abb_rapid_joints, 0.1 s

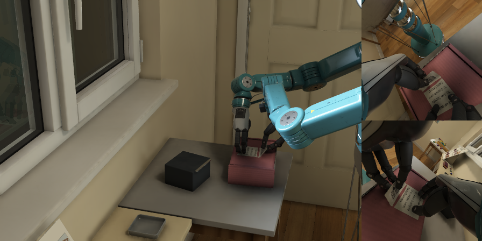R joints 61 17 -55 69 80 -74 -52, 518 -38 86, -8 0 -100, 1 100 0, 32, tips 15 23 124, 21 70 125, 4 70 125. L joints 65 -1 -72 81 61 -98 -100, 441 -47 94, 50 0 -86, 86 11 50, 0, tips 16 -40 124, 22 -51 125, 4 -52 125. Torso joints 268. Base. Camera 255 1615 890, 26 -88 -39, -96 -28 0
T_ROB_R: MoveAbsJ [61.2,16.6,-55.4,69.2,80.2,-74.1,-51.8], vmax, fine, tool0;
T_ROB_R: g_MoveTo 32.1;
T_ROB_R: Set_thumb [15.2,22.8,124.5];
T_ROB_R: Set_index [21.0,70.4,125.5];
T_ROB_R: Set_middle [4.1,69.5,124.6];
T_ROB_L: MoveAbsJ [65.1,-0.8,-72.1,81.0,60.5,-97.8,-100.5], vmax, fine, tool0;
T_ROB_L: g_MoveTo 0.0;
T_ROB_L: Set_thumb [15.7,-39.8,124.4];
T_ROB_L: Set_index [21.8,-50.5,125.1];
T_ROB_L: Set_middle [4.0,-51.8,124.5];
Set_torso [267.8];
Set_base [0.0,0.0,0.0];

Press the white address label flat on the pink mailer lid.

T_ROB_R: MoveAbsJ [61.0,18.7,-56.6,73.3,80.8,-73.8,-49.1], vmax, fine, tool0;
T_ROB_R: g_MoveTo 32.6;
T_ROB_R: Set_thumb [15.3,23.1,124.5];
T_ROB_R: Set_index [20.9,70.1,125.6];
T_ROB_R: Set_middle [4.1,71.5,126.6];
T_ROB_L: MoveAbsJ [65.1,-0.7,-72.1,81.1,60.4,-97.8,-100.4], vmax, fine, tool0;
T_ROB_L: Set_thumb [17.2,-48.0,121.8];
T_ROB_L: Set_index [20.3,-44.9,122.5];
T_ROB_L: Set_middle [4.2,-48.3,122.7];
